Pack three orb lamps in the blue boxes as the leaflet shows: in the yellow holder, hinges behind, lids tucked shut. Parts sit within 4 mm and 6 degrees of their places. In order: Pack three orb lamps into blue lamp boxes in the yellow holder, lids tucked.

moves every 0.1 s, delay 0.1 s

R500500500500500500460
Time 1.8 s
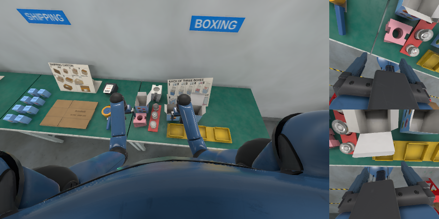C560 R528684337500600500599500512094e549650264 L431690344500600500599500512094e442646266

R504501501500497500460
R510502503500491500460
R522505507500481500500
R535508513501470500500
R544510520501463499471
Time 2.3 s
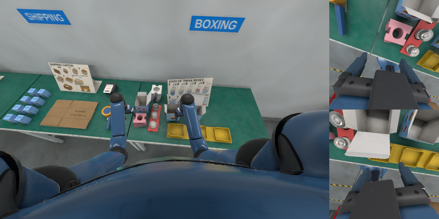C560 R535686340500600500594500533074e550650264 L431690344500600500599500512094e442646267

R548511527500459499500
R546511535500459499500
R542511542500462499500
R537510544500465499500
R534508543500468500500
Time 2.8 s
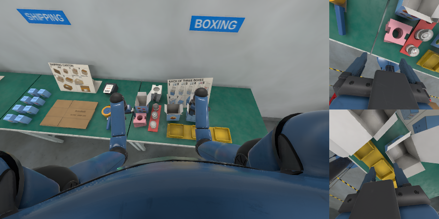C560 R559692358500600500547500588052e554647277 L431690344500600500599500512094e442646267

R526506535501476500500
R517504523501485500500
R509501512501492499500 L500499499
R503499504501497499500
hold
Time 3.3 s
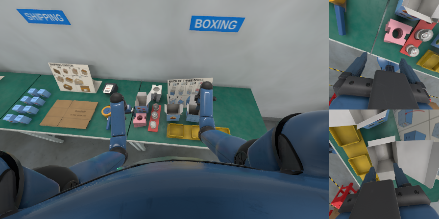C560 R570695371500600500516500599052e558641292 L431690344500600500599500512094e441646266

hold
R499500500500500500500
hold
hold
hold
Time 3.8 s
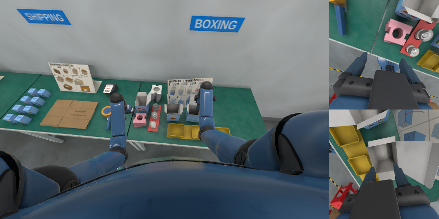C560 R570695371500600500516500599052e558641292 L431690344500600500599500512094e442646266

R500501500
R501508499
R501517499
R501530499
R501538500
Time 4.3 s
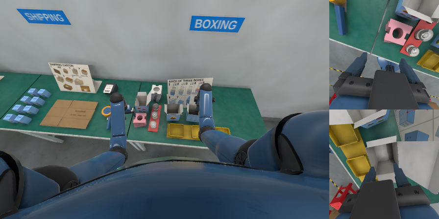C560 R570700371500600500516500599052e558641292 L431690344500600500599500512094e442646267

R501538500
R500532500
R500524499
R500517500501500500523
R500509500
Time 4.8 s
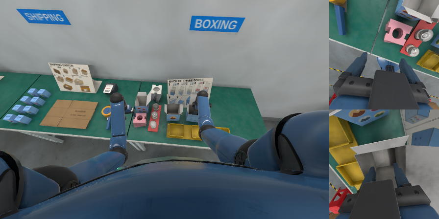C560 R570718371500600500516500599052e559640294 L431690344500600500599500512094e442646266

R500503500
hold
hold
hold
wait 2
R500491499500500500507
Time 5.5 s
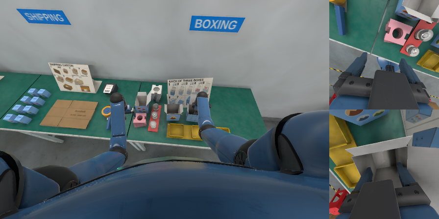C560 R570720371500600500516500599072e559640294 L431690344500600500599500512094e442646266

R500482498
R502472493500499499500
R505467487500498499500
R505473485500498499500
R504483487
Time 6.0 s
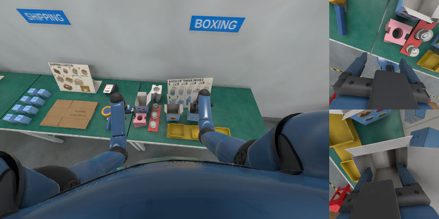C560 R571708368501600501514499599074e558643289 L431690344500600500599500512094e442646266

R503492492500499500500
hold
R500500500
hold
hold
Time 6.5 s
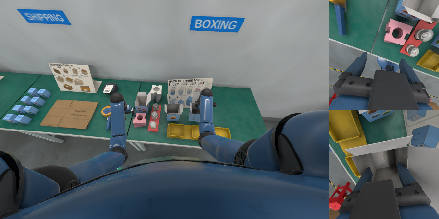C560 R572704365501600501513499599074e558644285 L431690344500600500599500512094e442646267

hold
R501497494
R503496486
R506496474500499500500
R508495463499498500500
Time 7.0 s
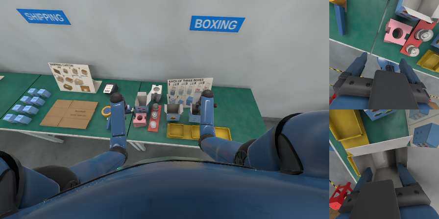C560 R573703360501600501513499599074e558645282 L431690344500600500599500512094e442646266

R509498455499499501500
R509503451499499501500
R509507453
R508508460500499500500
R505507472
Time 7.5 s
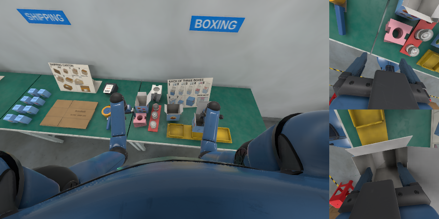C560 R578704336500600500510500599074e555650262 L431690344500600500599500512094e442646267

R503505483
R502502492
hold
hold
hold
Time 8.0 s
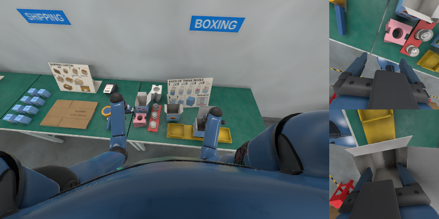C560 R579706329500600500510500600074e553651253 L431690344500600500599500512094e442646266

hold
R499505500
R499510500499500501500
R499513499
R500515500
R500516500
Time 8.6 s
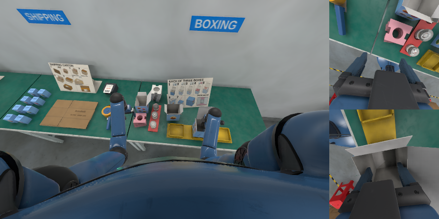C560 R579709329499600499510501600074e554651254 L431690344500600500599500512094e442646267

R500515500
R500513499
R500510500501500500490
R500506500500500500490
R500502499500500500490
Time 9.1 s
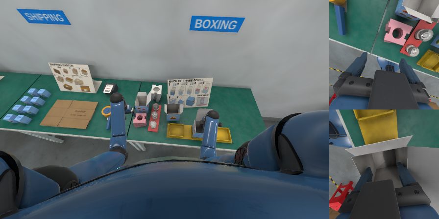C560 R579717329499600500510500600074e554651254 L431690344500600500599500512094e442646267

hold
R500500500500500500496
hold
hold
hold
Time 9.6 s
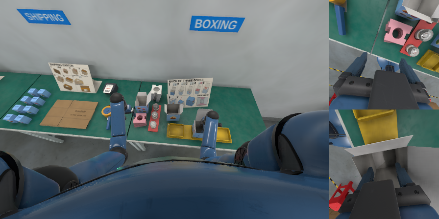C560 R579718329500600500510501600059e554651254 L431690344500600500599500512094e442646267

hold
hold
R500492500
R499481500500500500492
R497467500500499500500
R492456502
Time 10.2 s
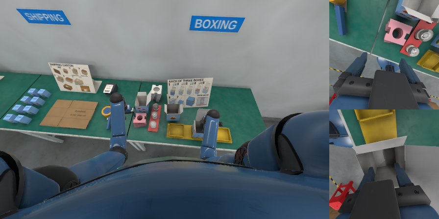C560 R578712329500600500510501600060e553651254 L431690344500600500599500512094e441646266

R479454506501497500500
R466458512501495501500
R460466521501495501500
R458474530501496500500
R461483539501496500500
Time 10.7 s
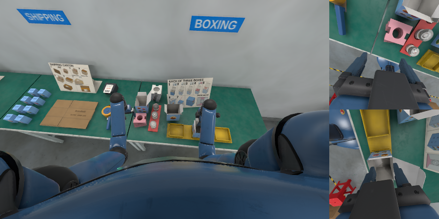C560 R563690337500600502503498600052e554651257 L431690344500600500599500512094e442646267

R465490546500496500500
R466494549
R465498548499498500500
R461504543
R457509537500500500500
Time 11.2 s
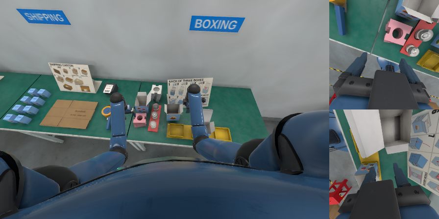C560 R543686361501600501497499600052e550646280 L431690344500600500599500512094e441646266

R454514528500502500500
R456516520500502501500
R466514513
R478509508501501501500
R490504503
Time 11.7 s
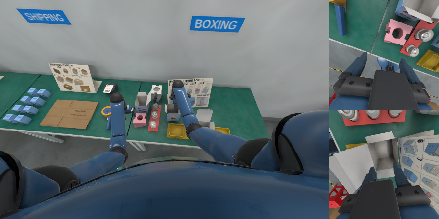C560 R523694373501600500499501600052e542639295 L431690344500600500599500512094e442646266

hold
hold
R500500500
hold
hold
R501508500
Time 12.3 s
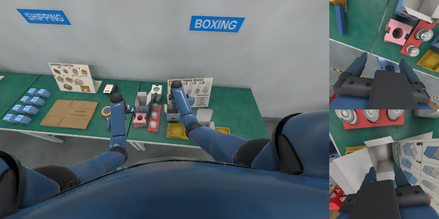C560 R521694374500600500500500600052e541638296 L431690344500600500599500512094e442646267

R502518500
R502530500
R501538500
R501538500
R500533500500500500500
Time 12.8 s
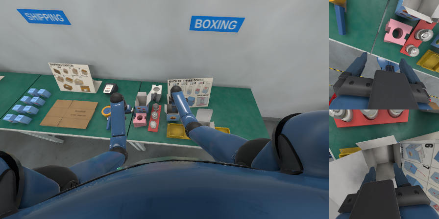C560 R521709374500600500500500600052e541638297 L431690344500600500599500512094e442646267

R500525500
R500517500500500500524
R500509500
hold
R500500499
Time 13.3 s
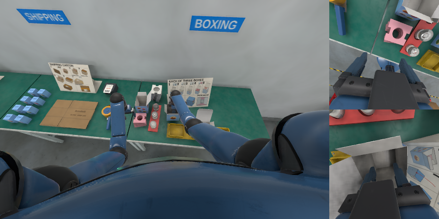C560 R521720374500600499500501600052e540635301 L431690344500600500599500512094e442646266

hold
hold
hold
hold
R500494500500500500507
R501487500500501500500
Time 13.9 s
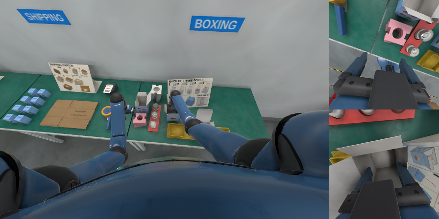C560 R521719374500600499500501600072e540635301 L431690344500600500599500512094e442646266

R504479501500503500500
R509474501499507500500
R517475503499513501500
R523479504498517501500
R520486504498514500500
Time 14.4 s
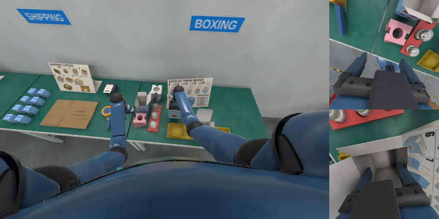C560 R527707375499600499515501599074e543637298 L431690344500600500599500512094e442646267

R513492503499509499500
R506497501499505499500
R501499500500502500500
hold
hold
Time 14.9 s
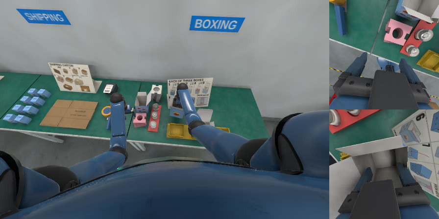C560 R532705376499600497527503596074e545637299 L431690344500600500599500512094e442646266

hold
R507497502499504500500
R515494503499511500500
R528490505498521500500
R541486507496530499500
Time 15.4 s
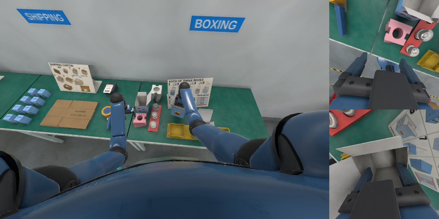C560 R535703377499600497535504594074e546637300 L431690344500600500599500512094e442646266

R550483509496537499500
R555484509495541498500
R557485507495542497500
R558486505496542497500
R559490501497541497500
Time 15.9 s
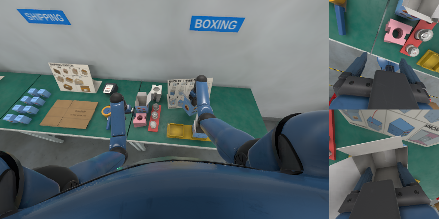C560 R565694381496599490591508541074e557632307 L431690344500600500599500512094e441646266

R559493497498540497500
R559496492499539497500
R558498488499538497500
R556501482499538498500
R554503477500538498500
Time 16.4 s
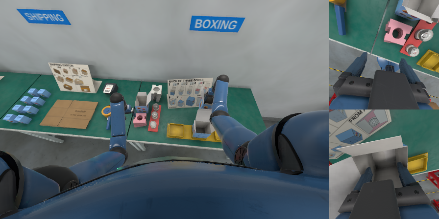C560 R598692377493599490594503466074e572628309 L431690344500600500599500512094e442646266

R548505468500537498500
R540507459499536498500
R532509452499535497500
R526511448499534496500
R521514445500532496500
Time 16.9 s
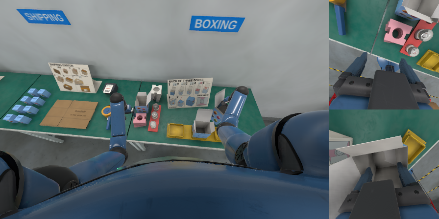C560 R621696356492600495550500413074e581635295 L430690344500600500599500512094e441646266

R517516445500531495500
R513516448500529495500
R511515453501525495500
R508511466501518496500
R505507479500511498500
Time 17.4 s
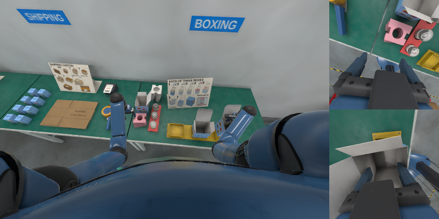C560 R629704328499600500498500400074e574646273 L431690344500600500599500512094e442646267

R503503491500505499500
R501501498
hold
hold
hold
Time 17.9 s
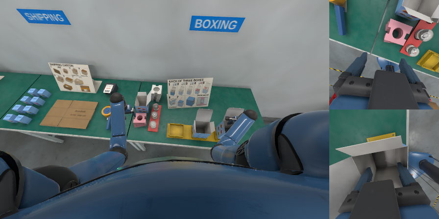C560 R630706324500600500490500400074e572647269 L431690344500600500599500512094e442646266

R500504500
R500510500500499501500
R500513500
R500514500
R500515500
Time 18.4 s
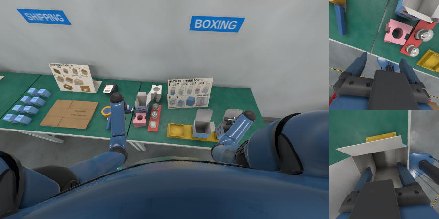C560 R630710324499600500491500400074e572647270 L431690344500600500599500512094e442646267

R500515500
R500512499
R500509499
R500505499
hold
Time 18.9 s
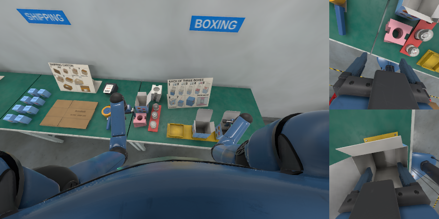C560 R630717324499600500491500400074e573647270 L431690344500600500599500512094e442646267

hold
R500500500500500500490
R500501500500500500490
R500501500500500500490
hold
R500500500499500500490
R500499500500500500496
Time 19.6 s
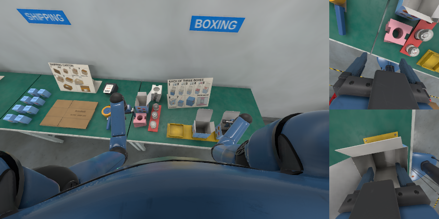C560 R630718324499600500491500400064e573647270 L431690344500600500599500512094e442646267

hold
hold
hold
hold
hold
R500494500 L495500495500498500460
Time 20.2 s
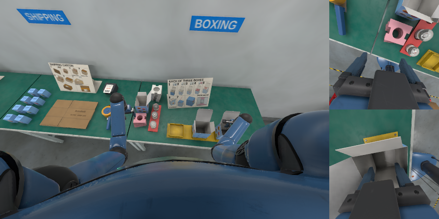C560 R630718324499600500491500400060e573647270 L431690344500600500599500512094e442646267

R500485500 L488500488500496500460
R500472500500499500500 L478500478500494500460
R498462501500496499500 L469501468500491500461
R491458505503486497500 L464501462500489500500
R484459511505474494500 L462501460500489500500
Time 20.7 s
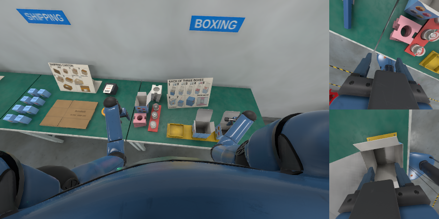C560 R630706324500600501494501400060e571647269 L421690335500600500598500522063e440648259

R480465515506466492500 L461501460500488500500
R478473517506462491500 L460501460500488500500
R479479517505464490500 L460501461500488500500
R481482515504468490500 L461501461499488501500
R486488511503477492500 L461501460499488501500
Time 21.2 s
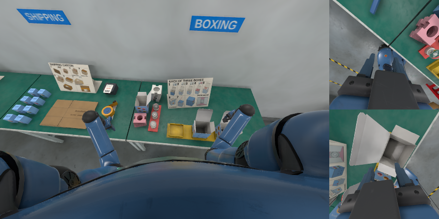C560 R620688333511598515552507415060e563649264 L400691313501600501590498543052e441650247

R492493507502486495500 L460501460499488500500
R497497503500493498500 L460501460500488500500
L460501460500489501500
L462501462499489501500
L465500466499490501500
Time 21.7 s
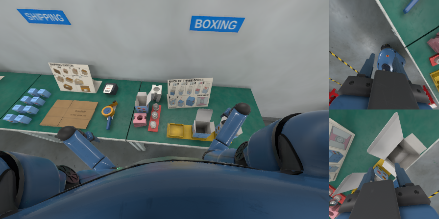C560 R615685336515597520572503431060e561650262 L378691291501600502578498562052e439651243

L474500476499493501500
L484501485499495500500
L492500493
hold
hold
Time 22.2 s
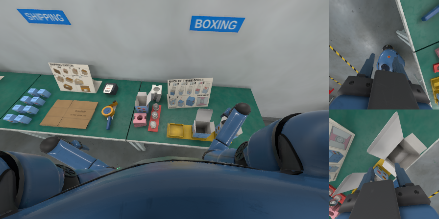C560 R615685336515597520572503431060e561650262 L366692279501600501570498571052e435650244

hold
B501500497
B503501490
L500500500 B505503480
B508504469
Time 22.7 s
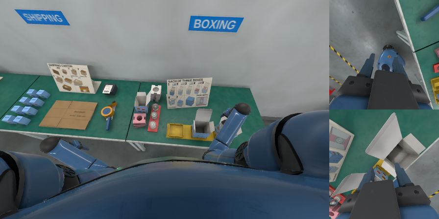C560 R615685336515597520572503431060e561650263 L366691280501600501570499571052e435650244

B512505458
B515506449
R500500501 B516506441
B518507434
B520507429
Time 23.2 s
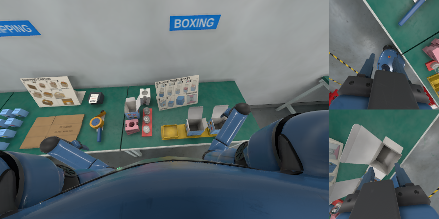C560 R616685336515597520572503431060e561650262 L366692279501600501570499571052e436650244

B521508425
B521508423
B521508422
B521508424
B520508427
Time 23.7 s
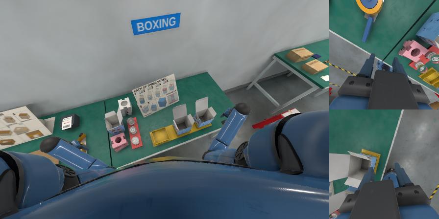C560 R615685336515597520572503431060e561650262 L366692279501600500570499571052e435650244

B519507431
B518507436
B516506443
B513505451
B510504461
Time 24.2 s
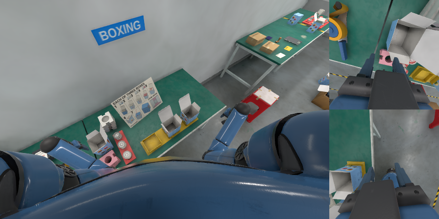C560 R615685336515597520572503431060e561650262 L366691279501600500570499571052e435650243

B508504472
B505502482
hold
hold
hold
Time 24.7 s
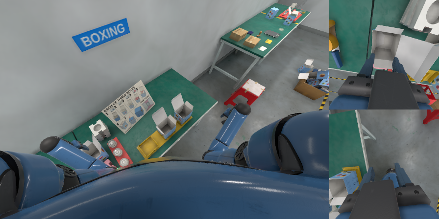C560 R615685336515597520572503431060e561650262 L366692279501600500570499571052e435650243

hold
hold
hold
L499503502500499500500
L499506503500498500500
